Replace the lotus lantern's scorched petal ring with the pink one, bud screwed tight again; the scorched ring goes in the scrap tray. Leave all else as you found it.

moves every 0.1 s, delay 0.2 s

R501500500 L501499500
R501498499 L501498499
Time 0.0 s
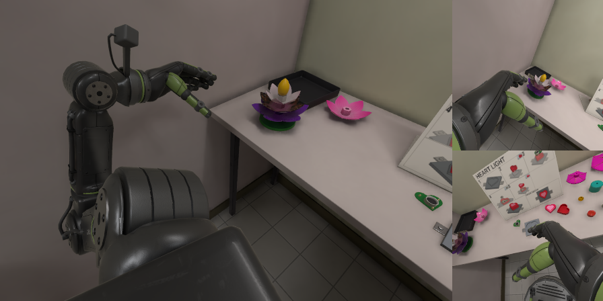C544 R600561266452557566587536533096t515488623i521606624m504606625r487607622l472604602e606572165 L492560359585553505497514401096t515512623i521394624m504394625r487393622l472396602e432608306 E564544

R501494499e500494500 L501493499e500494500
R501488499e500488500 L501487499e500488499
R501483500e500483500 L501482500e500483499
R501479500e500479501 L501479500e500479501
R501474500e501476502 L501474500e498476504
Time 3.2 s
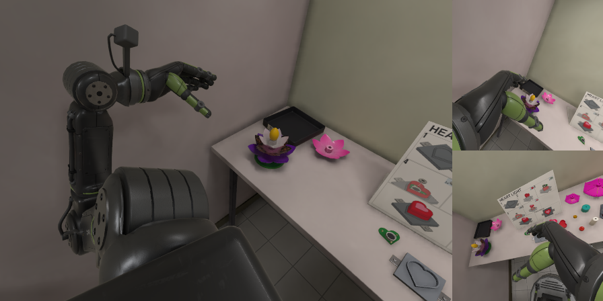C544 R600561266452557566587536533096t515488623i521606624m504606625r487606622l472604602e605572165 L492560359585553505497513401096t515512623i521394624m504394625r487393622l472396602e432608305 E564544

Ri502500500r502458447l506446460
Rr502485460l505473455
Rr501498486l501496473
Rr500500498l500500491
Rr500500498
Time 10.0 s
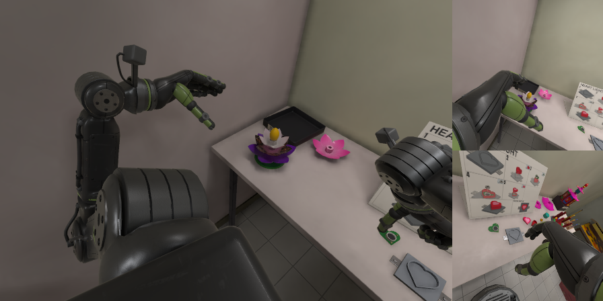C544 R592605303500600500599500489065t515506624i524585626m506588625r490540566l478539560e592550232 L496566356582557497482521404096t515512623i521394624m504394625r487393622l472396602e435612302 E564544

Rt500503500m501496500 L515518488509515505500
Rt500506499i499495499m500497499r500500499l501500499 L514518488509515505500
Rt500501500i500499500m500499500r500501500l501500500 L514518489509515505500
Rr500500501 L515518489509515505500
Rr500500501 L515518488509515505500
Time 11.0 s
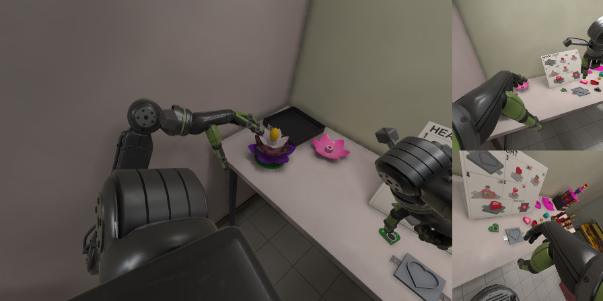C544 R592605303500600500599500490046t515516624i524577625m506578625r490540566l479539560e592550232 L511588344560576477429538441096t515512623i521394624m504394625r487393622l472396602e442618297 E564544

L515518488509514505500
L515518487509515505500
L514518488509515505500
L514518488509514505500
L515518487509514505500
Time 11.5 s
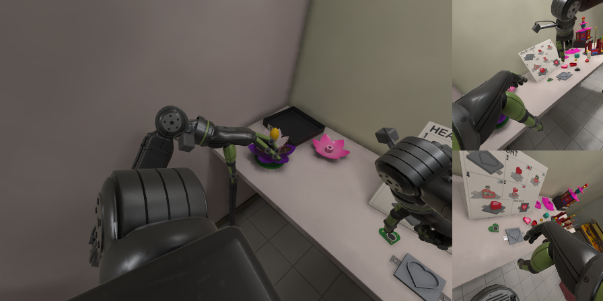C544 R592605303500600500599500490046t515516624i524577625m506578625r490540566l479539560e591550232 L519600338545586475412537470096t515512623i521394624m504394625r487393622l472396602e443618300 E564544

L515518487509515505500
L514518488509515505500
L514518487509515505500
L515518487509515505500
L515518487508514505500
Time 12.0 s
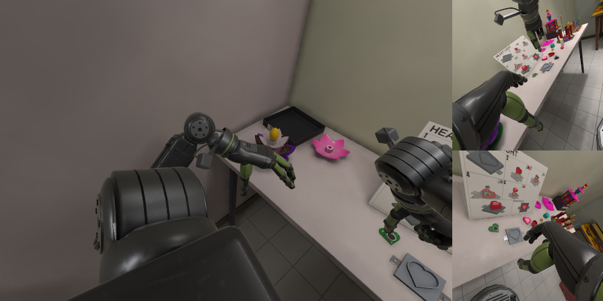C544 R592605303500600500599500490046t515516624i524577625m506578625r490540566l479539560e591550232 L527611332529594479405530502096t515512623i521394624m504394625r487393622l472396602e445617305 E564544

L513516488508513504500
L512514489507512503500
L509512490506510503500
L507509492505508502500
L505505495503505501500e506501503
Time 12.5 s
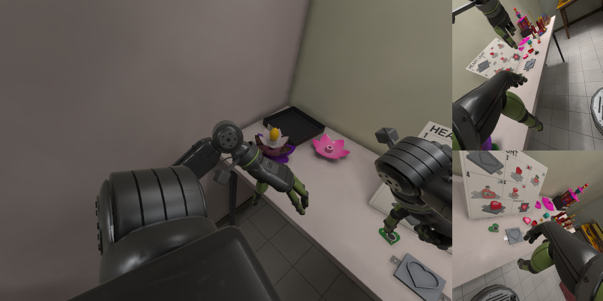C544 R591605303500600500599500490046t515516624i524577625m506578625r490540566l479539560e591550232 L534621327515598488407519531096t515512623i521394624m504394625r487393622l472396602e448615313 E564544

L503502496501503501500e505502502
L501501498501501501500
hold
hold
hold
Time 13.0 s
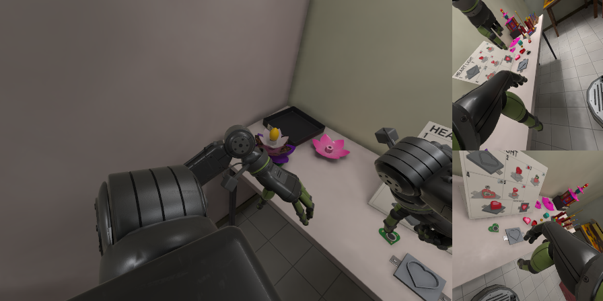C544 R591605303500600500599500490046t515516624i524577625m506578625r490540566l479539560e591550232 L536625325511599492410514540096t515512623i521394624m504394625r487393622l472396602e450615315 E564544

hold
L500498498
L499498497
L499498497
hold
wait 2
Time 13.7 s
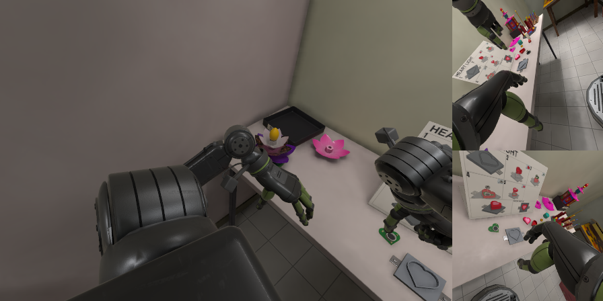C544 R591605303500600500599500490046t515516624i524577625m506578625r490540566l479539560e591550232 L536624324511599492409514540096t515512623i521394624m504394625r487393622l472396602e450615315 E564544

Lt517491502i501493497m500497500
Lt548461497i502480490m500484497r499493498l499498499
Lt559431479i504471482m500471491r498479491l496494496
Lt538412459i505469476m500462482r497474486l492488490
Lt500420455m500470481r496473481l491486487
Lt482449468r497483486l492487486
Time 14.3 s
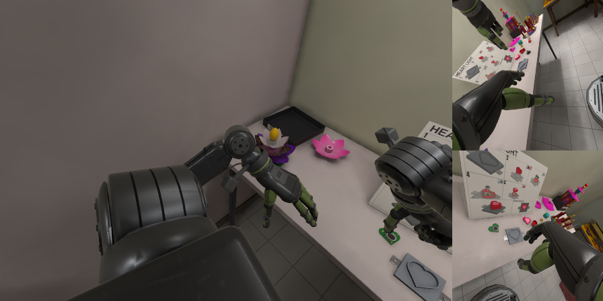C544 R591605303500600500599500490046t515516624i524577625m506578625r490540566l479539560e591550232 L536624324511599492409514540078t571464614i524371612m504371620r486379617l470392600e450615315 E564544

Lm501493493r498490490l495491490
Lt489493498i500497496r499495495
Lt493497500i500497496
B503500505
B509499514
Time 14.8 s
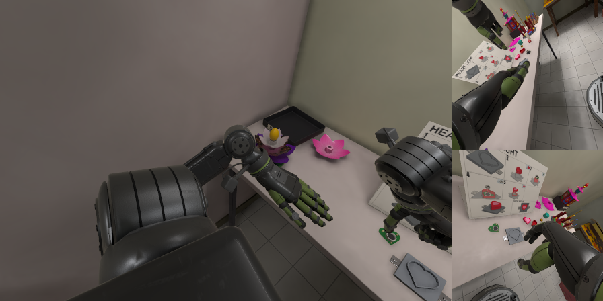C544 R591605303500600500599500490046t515516624i524577625m506578625r490540566l479539560e591550232 L536624324511599492409514540030t559398575i526360601m505346602r482355598l461380589e450615315 E564544

Lt500499499 B516499525
B522499536
B527499544
B532499553
Lt501500500 B537499561
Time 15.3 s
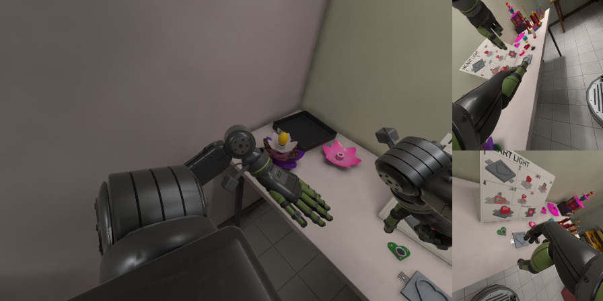C544 R592605303500600500599500489046t515516624i524577625m506578625r490540566l479539560e592550233 L536624325511599492410514540028t556396574i526360601m505346602r482355597l461379588e450615315 E564544

B541499566
B544499571
Lt499500500 B547499575
B548499578
B549499580
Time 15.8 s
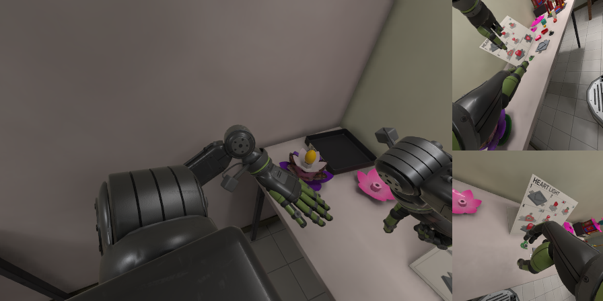C544 R591605303500600500599500489046t515516624i524577625m506578625r490540566l479539560e589550229 L536624325511599492409514540028t557397574i526360601m505346602r482355597l461379588e450615316 E564544

B548500579
Lt498499500 B547500577
Lt500500501 B546499574
Lt501500500 B542499569
Lt501500500 B539499564
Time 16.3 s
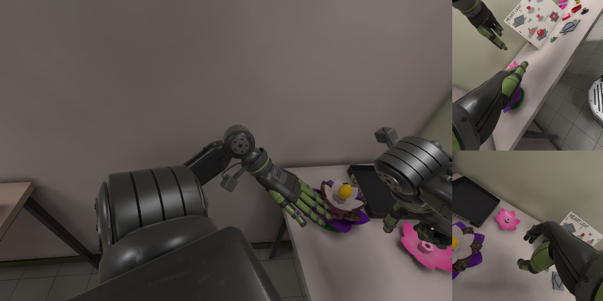C544 R591605303500600500599500490046t515516624i524577625m506578625r490540566l479539560e588550229 L536624325511599492409514540028t555396574i526360601m505346602r482355597l461379588e450615316 E564544

B535499557
Lt499500500 B531499550
B525499542
B520499532
B514499522
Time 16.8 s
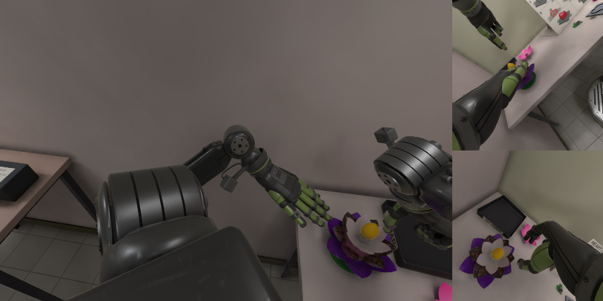C544 R591605303500600500599500490046t515516624i524577625m506578625r490540566l479539560e589550230 L535624324511599492409514540028t556396574i526360601m505346602r482355597l461379588e449615315 E564544

L499498498l499498497 B507499512
hold
hold
Ll500498497
hold
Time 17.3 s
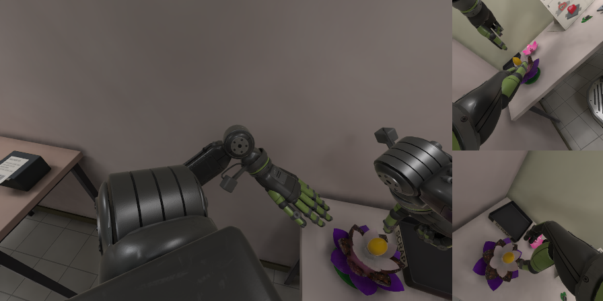C544 R591605303500600500599500490046t515516624i524577625m506578625r490540566l479539560e591550232 L536624324511599492410514540028t556396574i526359601m505346602r482355597l460379588e450615315 E564544

hold
hold
hold
hold
E498500
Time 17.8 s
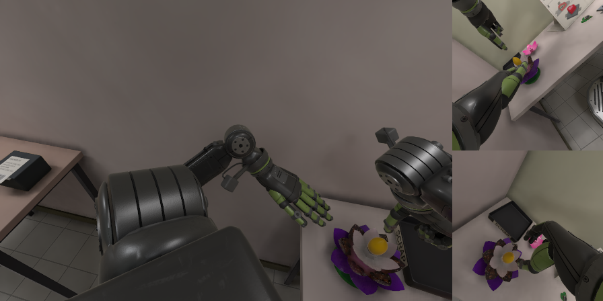C544 R591605303500600500599500490046t515516624i524577625m506578625r490540566l479539560e591550232 L536624324511599492409514540028t556396574i526359601m505346602r482355597l461379588e450615315 E564544

E483501
L500499499 E455504
E421506
E390509
E370510
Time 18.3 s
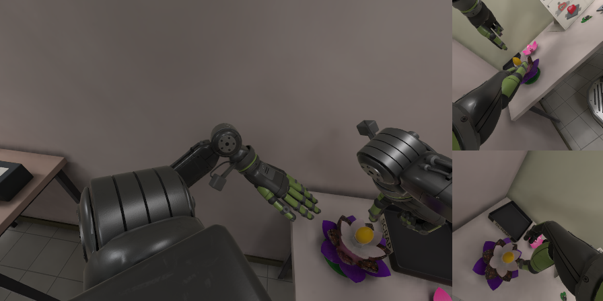C545 R583605312500600500600500500046t515516624i524577625m506578625r490540566l479539560e590550242 L526624328512599493406514530028t556396574i526359601m505346602r482355597l461379588e441615309 E558545

E362511
E369511
E390509
E423506
hold
